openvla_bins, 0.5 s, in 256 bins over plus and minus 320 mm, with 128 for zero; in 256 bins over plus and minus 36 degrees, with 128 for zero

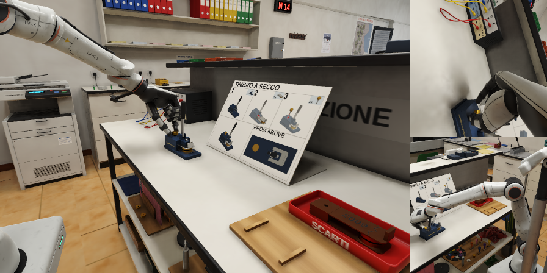R -137 -29 935, 45 89 3, 47 -26 84, 15, tips 21 40 177, 22 91 178, 9 62 106, -14 57 94, -30 56 84. Base. Camera 323, -1 -96 -29

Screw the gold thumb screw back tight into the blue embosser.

137 132 115 128 128 128 24 127 127 128 128 128 128 128 128 128 128 128 128 128 128 128 128 128 128
